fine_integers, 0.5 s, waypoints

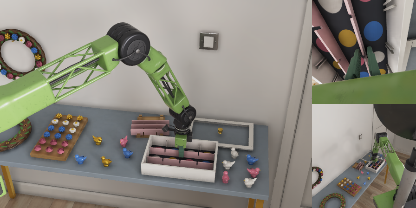R 969 -158 18, 0 0 -100, 81 58 0, 18. Base. Camera -164 -1198 1339, 57 60 -56, 72 -69 -2
96938,-15805,1757,-14344,-27918,21,1800,0,0,0

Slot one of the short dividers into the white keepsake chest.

96942,-15805,4209,-14347,-27912,26,1800,-3,-1,-1
